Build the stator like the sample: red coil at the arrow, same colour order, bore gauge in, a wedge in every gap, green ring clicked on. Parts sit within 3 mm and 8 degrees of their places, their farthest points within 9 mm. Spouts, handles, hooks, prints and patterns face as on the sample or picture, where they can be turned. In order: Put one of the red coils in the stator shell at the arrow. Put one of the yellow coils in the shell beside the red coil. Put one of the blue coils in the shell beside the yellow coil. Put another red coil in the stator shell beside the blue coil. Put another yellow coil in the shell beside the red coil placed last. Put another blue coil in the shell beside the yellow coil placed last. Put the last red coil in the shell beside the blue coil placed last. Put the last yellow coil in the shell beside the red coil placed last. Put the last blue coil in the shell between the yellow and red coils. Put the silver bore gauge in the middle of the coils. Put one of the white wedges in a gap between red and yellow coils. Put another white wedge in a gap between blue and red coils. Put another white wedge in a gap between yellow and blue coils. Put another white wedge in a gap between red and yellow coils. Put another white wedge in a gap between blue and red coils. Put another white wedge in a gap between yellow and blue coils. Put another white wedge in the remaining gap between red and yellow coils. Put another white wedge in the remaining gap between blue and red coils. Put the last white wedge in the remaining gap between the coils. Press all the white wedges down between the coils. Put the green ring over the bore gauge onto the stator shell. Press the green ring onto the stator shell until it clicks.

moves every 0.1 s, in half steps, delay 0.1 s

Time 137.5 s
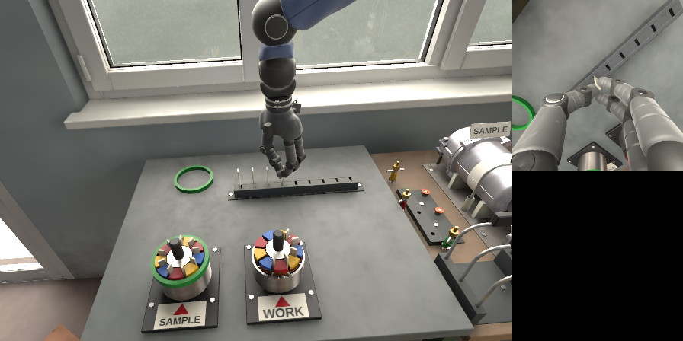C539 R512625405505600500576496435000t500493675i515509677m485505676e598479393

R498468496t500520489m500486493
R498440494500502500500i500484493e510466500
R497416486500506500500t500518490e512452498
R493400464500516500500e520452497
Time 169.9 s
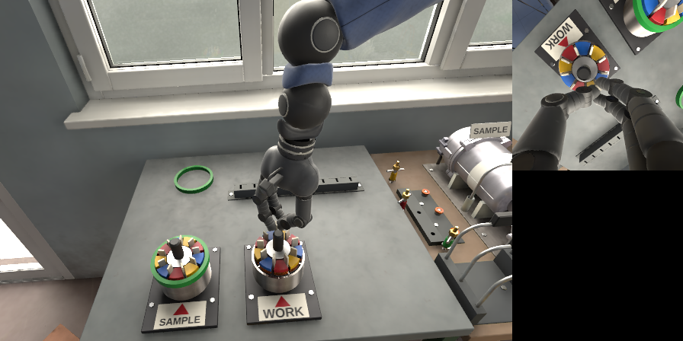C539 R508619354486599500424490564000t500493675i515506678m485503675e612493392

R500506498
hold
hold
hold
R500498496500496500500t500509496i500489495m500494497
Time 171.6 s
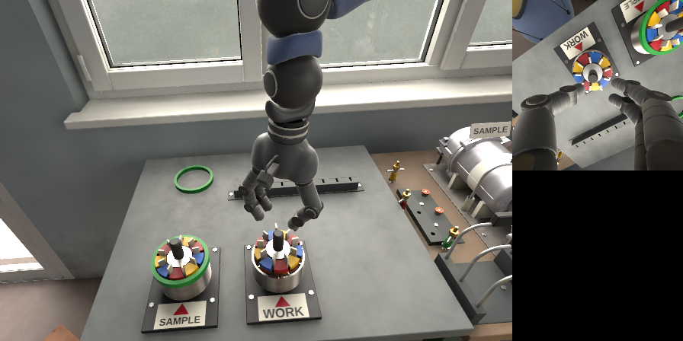C539 R506607345495600500411496546044t500466677i515533678m485533678e598483393

R499544484502494494500e468526497
R502544494500498498500e490528498
R502532496e502524500
R500520498e504518500
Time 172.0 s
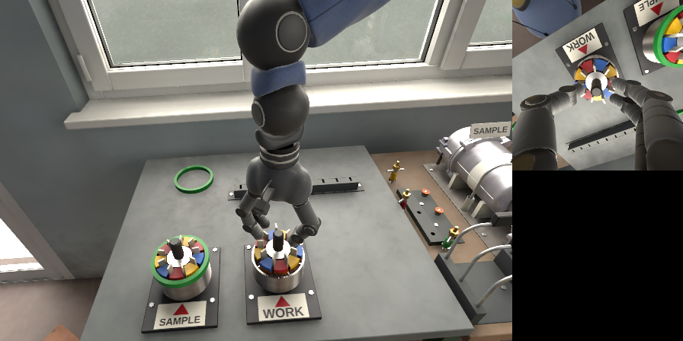C539 R506616343498600501410498543045t500465677i515533678m485533678e593488392

R500512498e504510500
R498508496
R500512496t500498500i500503500m500502500
R500514498t500497500
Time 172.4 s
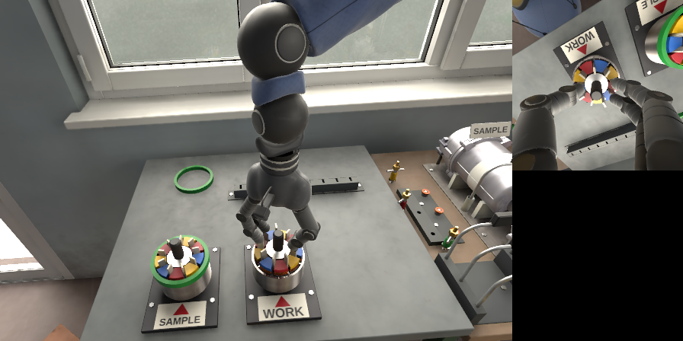C539 R506618343498600501410498543045t500465676i515533678m485533677e593489392

R500514498i500504501m500503501
R500512498i500503501
Rt500497501m500503501
Ri500503501
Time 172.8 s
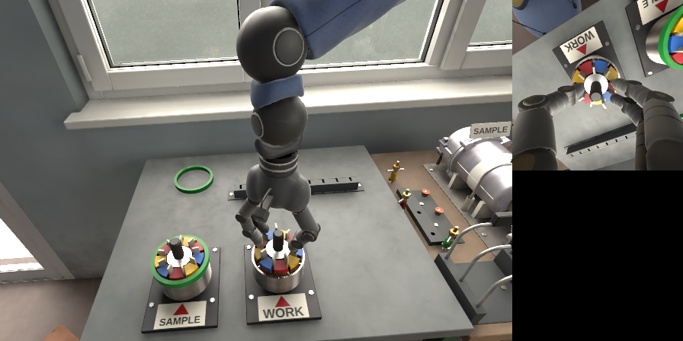C539 R506619344499600501410498543048t500464676i515534678m485534678e593490392

hold
R502508498t500497502
R502498496m500503501
R502482496i500503501m500503501
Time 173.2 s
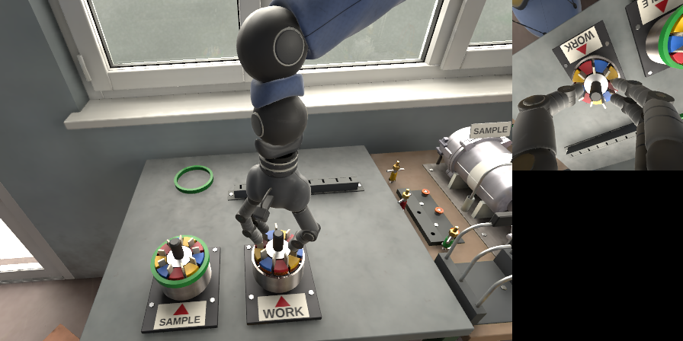C539 R506619344499600501410499543050t500463677i515536678m485536678e593489392

R500462496500498500500i500501500m500501500
R500450496500492500500t500501500i500499500m500499500
R500464496500478500500t500507498i500495499m500495499
R500484496500462500500t500504499i500497500m500497500
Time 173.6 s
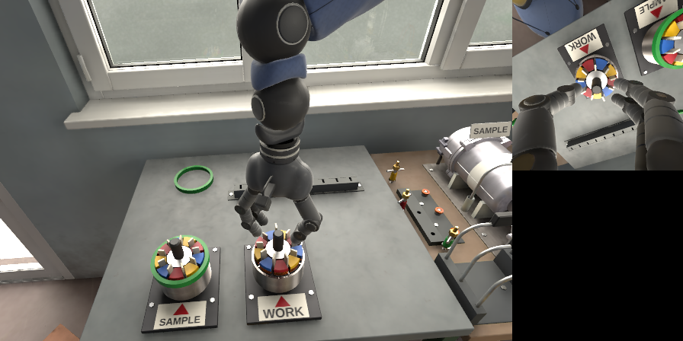C539 R506611344498600501407498536050t500463677i515536678m485536678e594485392

R500496496500444500500t500508498i500494499m500494499
R498498498500432500500t500499500i500499500m500499500e496480500
R498498498500426498500
R500496496500426498500m500502500
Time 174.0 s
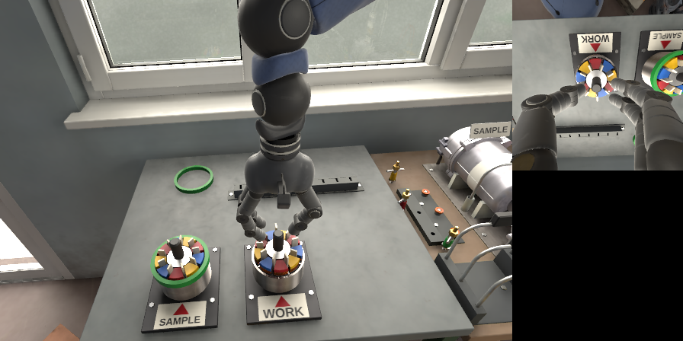C539 R506611343499600500401499489043t500466676i515532678m485532678e592481392

R500498496500424500500i500501500
R500498498500424500500m500501500e498484500
R502498498500424500500
R500496496500424500500
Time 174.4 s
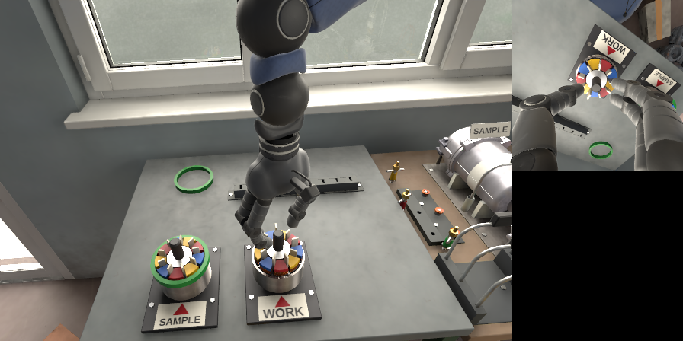C539 R506611343499600499423499436046t500465676i515533678m485534678e591478392

R500498496498424500500e496490498
R500498498498426500500
R500498496500426500500
R498496496500428500500e496486500
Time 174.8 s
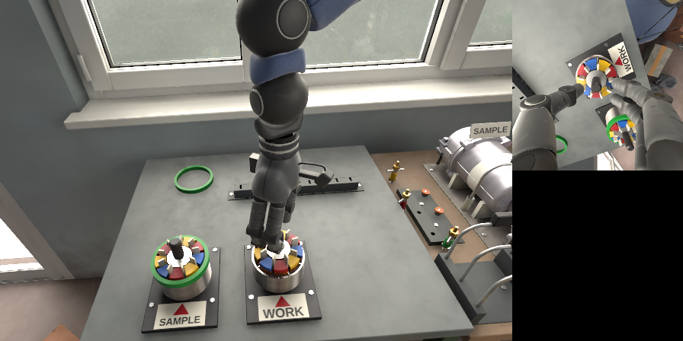C539 R507611343500600498469499405046t500465676i515533678m485534678e590475392

R500498496500438500500
R500504496500452500500
R500512498500472500500
R500520498500486500500e502510502
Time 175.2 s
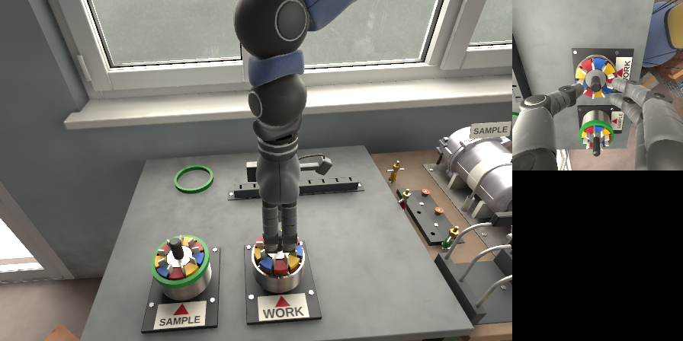C539 R506612343501600498505498400046t500465676i515533678m485534678e588474392

R500520498e502510502
R500514498
R500512496
R500514496
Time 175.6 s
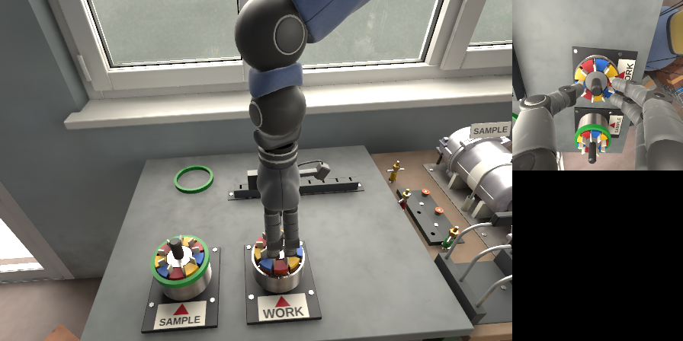C539 R507616343501600498508498400046t500465676i515533678m485534678e587476392

R500512498
R500512498t500498500i500502500m500502500
R500514496
R500516496t500498501i500503501
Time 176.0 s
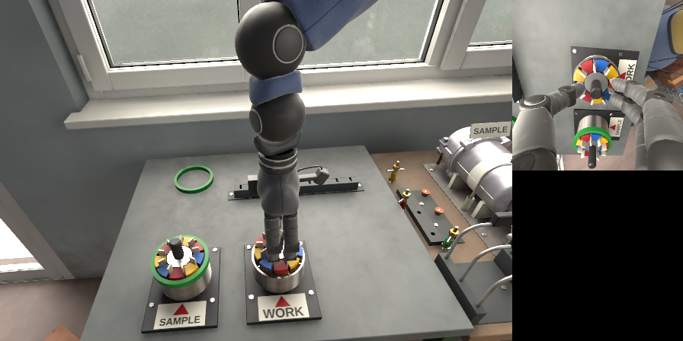C539 R506618343501600498508498400047t500464676i515533677m485534678e587478392

R500512498i500503501
Ri500503501
R500512498498500500500t500498501i500503501m500501501
Rm500501501
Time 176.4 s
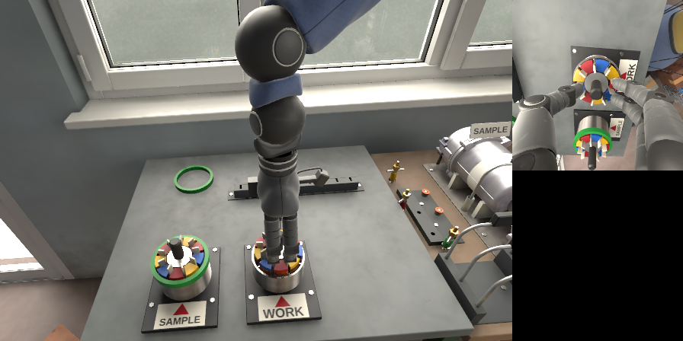C539 R506619343500600499508499400048t500464676i515535678m485535678e587478392

Rt500497501
Ri500502501
hold
R502508496t500497502
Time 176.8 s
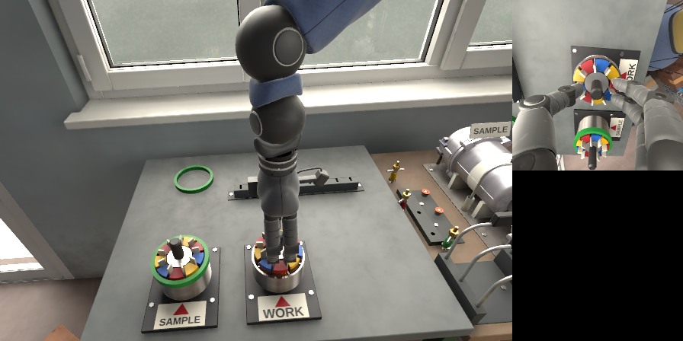C539 R506619343500600499508499400049t500464676i515536678m485536678e587478392

R502494496
R502480496498498500500t500497502
R500470496498490500500i500499500
R500468496500480500500t500503499i500498499m500499499e506474500
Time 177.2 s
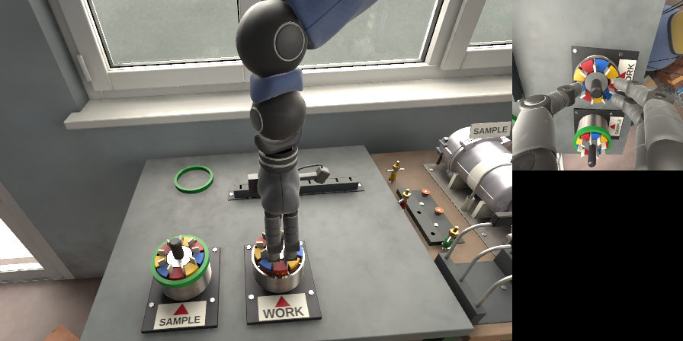C539 R507616343500600498511498401053t500461678i515537679m485536679e588476392

R500480496500462500500t500507498i500496499m500496499e496472498
R498490498500442500500t500503499i500499500m500499500e494480498
R498496500500428500500i500498500m500499500e492484498
R500498500500422500500t500499500i500499500
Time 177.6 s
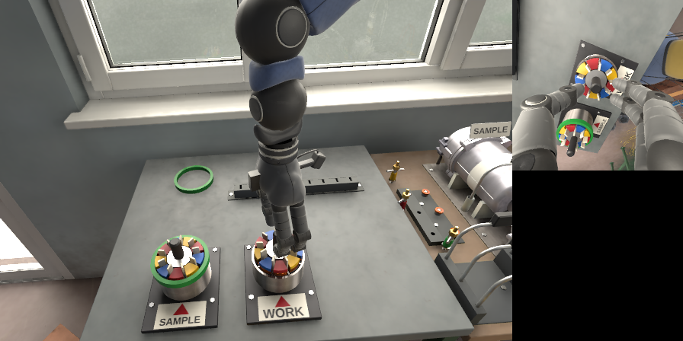C539 R507613343501600498549498413047t500465677i515535678m485534678e586471391

R500498498500420500500
R500498496500420500500
R500498498502420500500e492482498
R500498498502420500500
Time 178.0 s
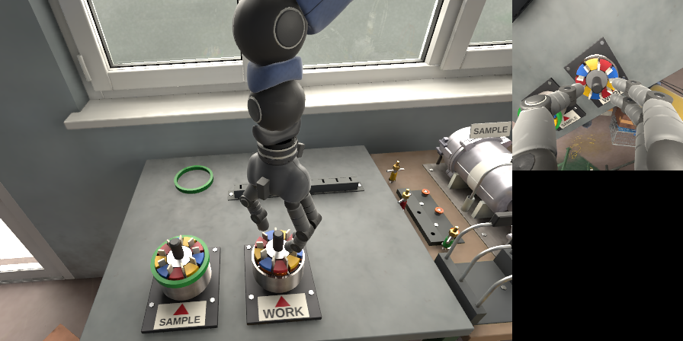C539 R507613343501600500590499456046t500465677i515534678m485534678e583467391

R498496498500420500500e512516504
R500498496498418500500
R502500498500420500500
R500498500500422500500
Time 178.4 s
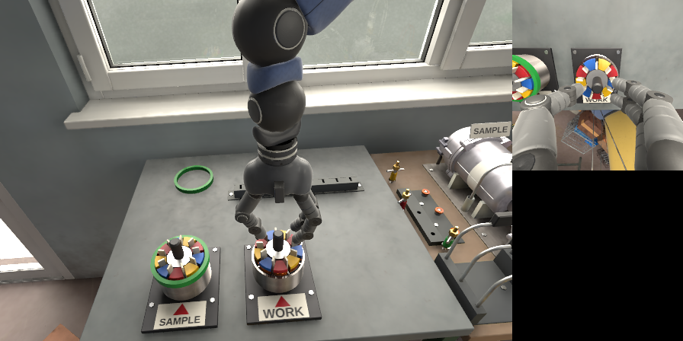C539 R507613343501600500599499516046t500465677i515534678m485534678e583468391

R498498498500432498500
R498500496500446498500
R500512496500466500500e504522502
R502522498500484500500e518544507
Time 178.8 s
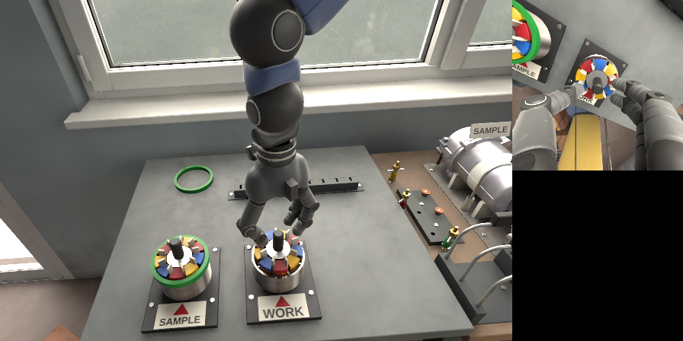C539 R507614343502600501584498554046t500465677i515534678m485534678e581468390

R502520500500494500500e514540505
R500512498e510522504
R498512496
R500514496t500498500i500502500m500502500
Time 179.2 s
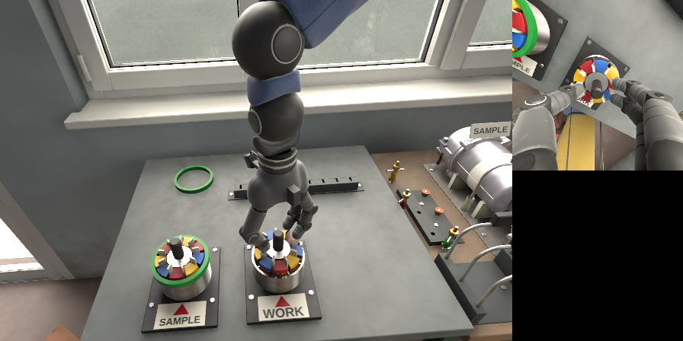C539 R507618344502600501582498557046t500465676i515533678m485534678e583473391

R500516496
R500520496t500497501m500502501
Rt500497501m500502501
R502514498
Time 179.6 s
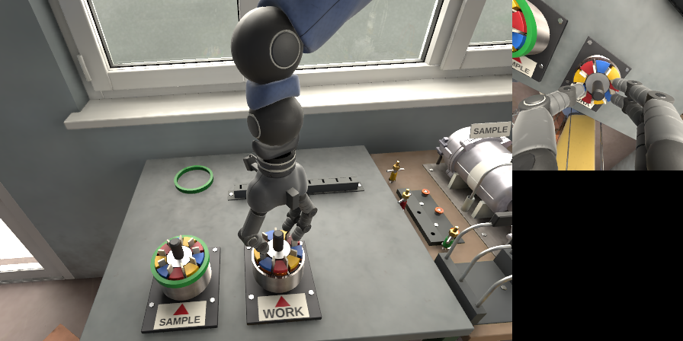C539 R506619344501600501582498557047t500465676i515535678m485535678e583474391

Rt500496502i500502501
hold
R502512498t500490502i500506501m500506501
R502500498t500480501i500517500m500516501
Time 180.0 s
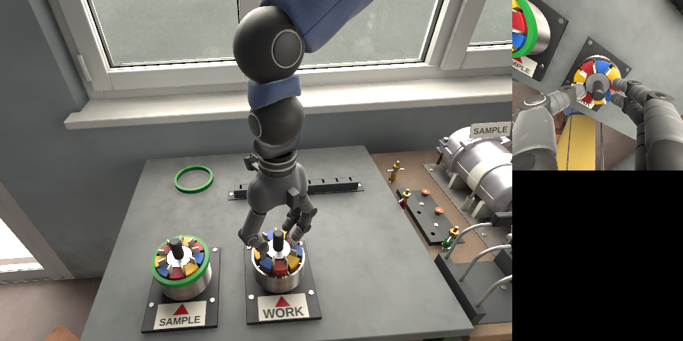C539 R506619344501600500582499557048t500465676i515535678m485535678e583474391

R502484498t500468500i500528499m500528500
R500462496t500463498i500530499m500533499
R498444496t500474499i500525500m500526499
R492448506t500489500i500514500m500514499
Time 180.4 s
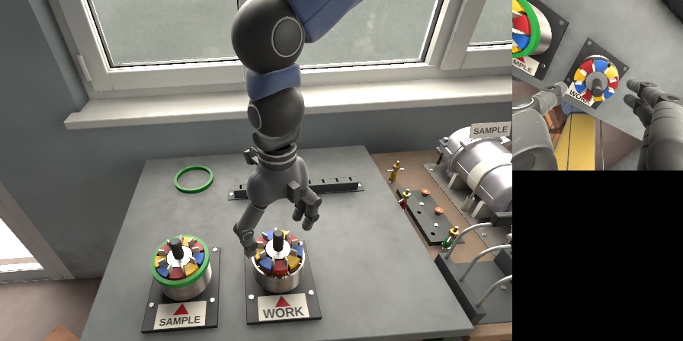C539 R506612344502600501583498556120t500426676i515568678m485569678e584470391

R483462519m500504500
R469478537500500500500t500502501i500501500e498482498
R456490554e492490498
R444494568t500501500e482498497
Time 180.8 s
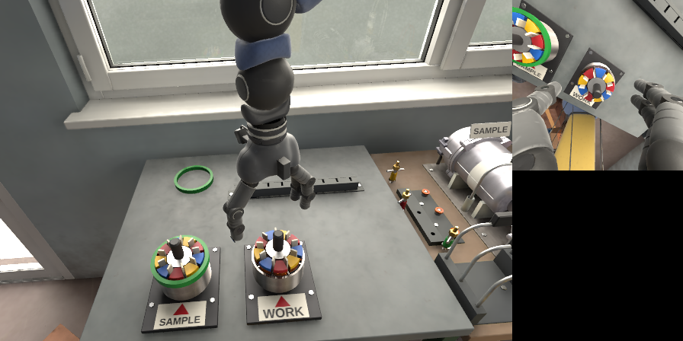C539 R500607352502600501582498557126t500425677i515573678m485573678e583465390

R437496578e478500497
R433496585e474502497
R431496589e466508495
R431496589502500502500e462506493
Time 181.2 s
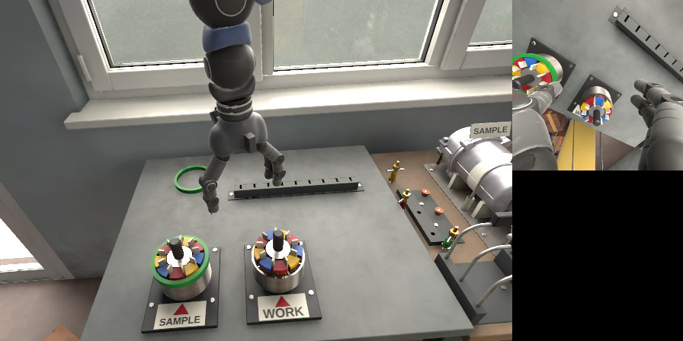C539 R486607371502600500582498556125t500426677i515573678m485573678e576465389

R431498587e456510492
R431498589e450514490
R431498589502500502500e446514488
R431500589e437518484
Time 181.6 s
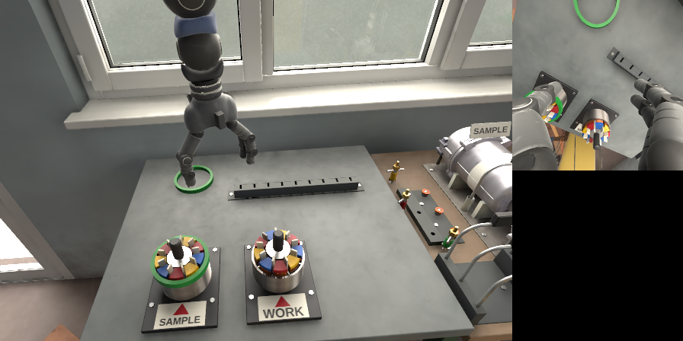C539 R471607390502600500582499557125t500426677i515573678m485573678e565467387

R431502589502500502500e435524482
R433516587e427538479
R435532582502500502500e421548475
R441550574e415566467
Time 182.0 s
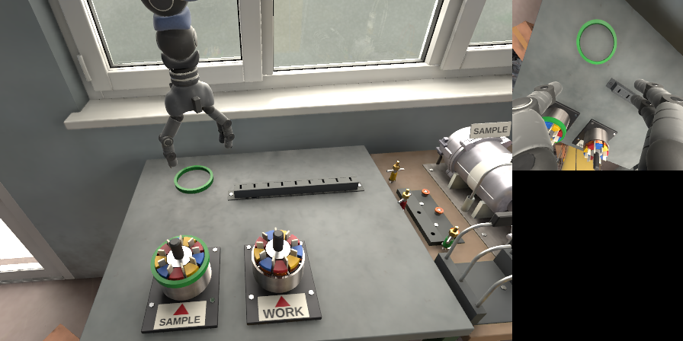C539 R456611410501600499582500557125t500426677i515573678m485573678e550473382

R448564564e417578463
R462572549e427582463
R473570533e445586466
R487556515504500502500e469574477
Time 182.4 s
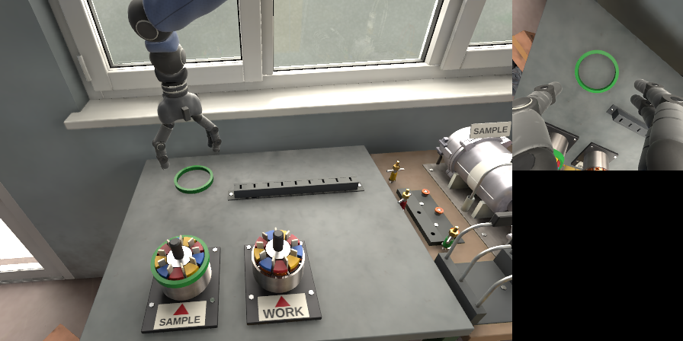C539 R447626422501600499582500557125t500426677i515573678m485573678e534489375

R496540502e487554484
R502518498
hold
hold
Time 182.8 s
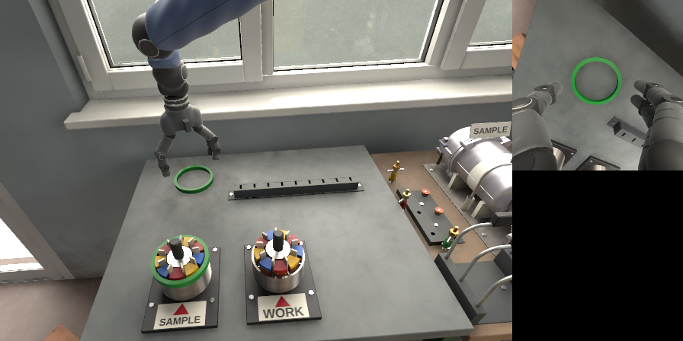C539 R447631422500600500582500557125t500426677i515573678m485573678e534495374

hold
hold
hold
R502498498
hold
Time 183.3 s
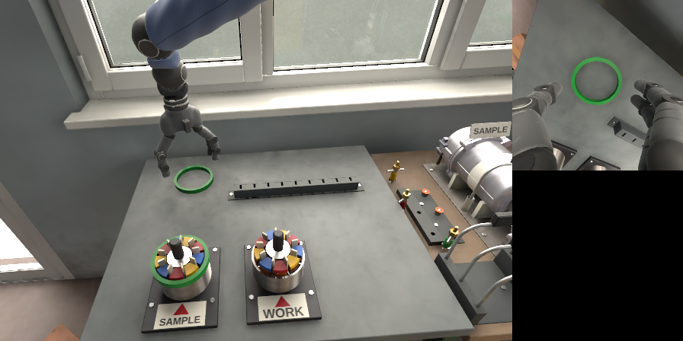C539 R447632422500600500582500557125t500426677i515573678m485573678e534495374

R502498496
hold
hold
hold
R502506494
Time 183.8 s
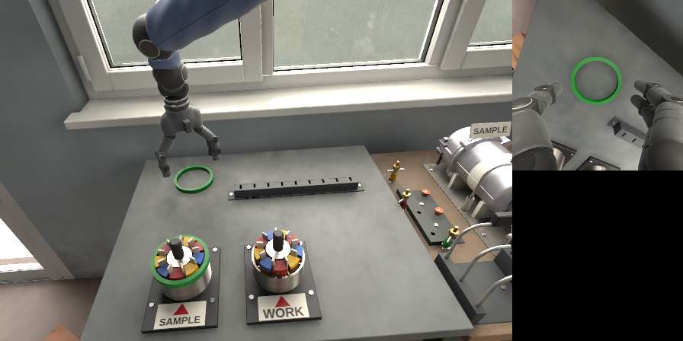C539 R447632422500600500582500557125t500426677i515573678m485573678e534495374

R502518492
R502526492
R502528492
R500528494
